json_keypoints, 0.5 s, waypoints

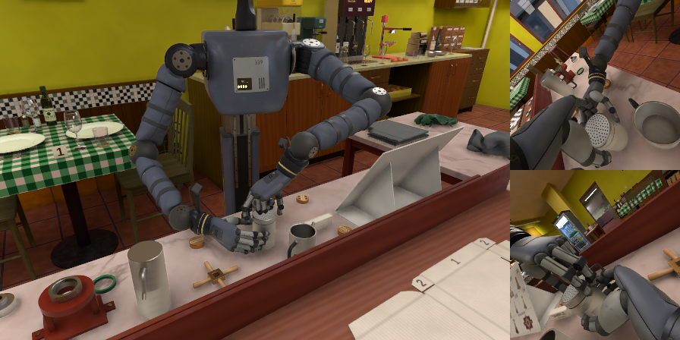R 486 -72 59, -16 96 -21, 99 16 0, 56, tips 15 11 124, 21 82 125, 4 82 125, -13 79 122, -28 78 110. L 484 -55 104, -1 1 -100, -6 100 1, 74, tips 15 -2 125, 24 -91 125, 6 -91 125, -10 -40 66, -21 -39 59. Base. Camera 1258 -274 611, -88 22 -42, 25 97 -1
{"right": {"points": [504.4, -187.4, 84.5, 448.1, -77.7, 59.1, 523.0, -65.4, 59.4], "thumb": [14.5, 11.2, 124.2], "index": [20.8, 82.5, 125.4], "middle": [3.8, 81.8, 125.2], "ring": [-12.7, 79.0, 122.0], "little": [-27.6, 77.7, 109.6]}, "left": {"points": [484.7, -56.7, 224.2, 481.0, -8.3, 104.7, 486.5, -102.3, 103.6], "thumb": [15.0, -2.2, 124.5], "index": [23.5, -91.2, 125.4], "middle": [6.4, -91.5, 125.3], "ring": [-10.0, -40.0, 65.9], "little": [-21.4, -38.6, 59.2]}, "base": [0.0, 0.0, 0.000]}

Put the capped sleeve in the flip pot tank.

{"right": {"points": [481.0, -189.5, 84.1, 451.4, -71.8, 59.7, 512.3, -72.2, 59.7], "thumb": [16.0, 38.2, 119.2], "index": [20.6, 66.4, 123.4], "middle": [3.9, 73.7, 124.0], "ring": [-12.3, 76.0, 121.5], "little": [-27.5, 78.4, 109.6]}, "left": {"points": [485.1, -57.3, 223.8, 448.6, -23.7, 104.8, 518.2, -87.6, 102.9], "thumb": [15.1, -2.2, 124.6], "index": [23.5, -91.4, 125.4], "middle": [6.4, -91.6, 125.3], "ring": [-10.1, -40.0, 66.0], "little": [-21.2, -38.7, 59.3]}, "base": [0.1, 0.0, 0.000]}
